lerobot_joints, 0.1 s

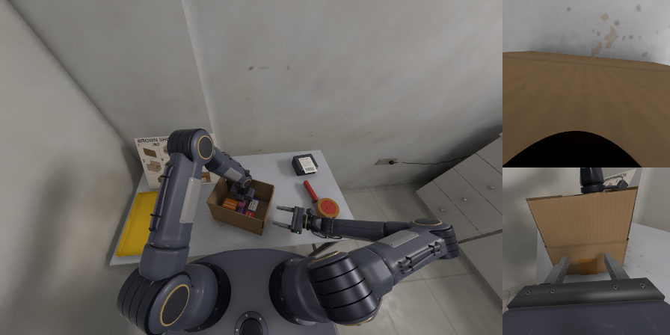R joints 73 78 27 110 35 37 13, 354 -142 90, 36 91 -21, 93 -36 0, 69. L joints -19 71 -3 93 -37 28 32, 452 21 55, 0 0 -100, -37 -93 0, 33. Torso joints 591. Base. Camera 48 -5 867, 61 -2 -79, -4 -100 0
{"right_j1.pos": 72.7, "right_j2.pos": 78.4, "right_j3.pos": 27.4, "right_j4.pos": 109.7, "right_j5.pos": 34.6, "right_j6.pos": 36.5, "right_j7.pos": 13.0, "right_grip.pos": 63, "left_j1.pos": -19.5, "left_j2.pos": 70.6, "left_j3.pos": -2.6, "left_j4.pos": 92.6, "left_j5.pos": -37.3, "left_j6.pos": 28.3, "left_j7.pos": 31.6, "left_grip.pos": 30, "t1.pos": 590.6, "forward.pos": 0.0, "left.pos": 0.0, "turn_left.pos": 0.0}

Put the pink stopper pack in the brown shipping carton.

{"right_j1.pos": 72.7, "right_j2.pos": 78.4, "right_j3.pos": 27.4, "right_j4.pos": 109.6, "right_j5.pos": 34.6, "right_j6.pos": 36.5, "right_j7.pos": 13.0, "right_grip.pos": 63, "left_j1.pos": -19.5, "left_j2.pos": 70.7, "left_j3.pos": -2.5, "left_j4.pos": 92.4, "left_j5.pos": -37.1, "left_j6.pos": 28.5, "left_j7.pos": 31.7, "left_grip.pos": 42, "t1.pos": 590.6, "forward.pos": 0.0, "left.pos": 0.0, "turn_left.pos": 0.0}
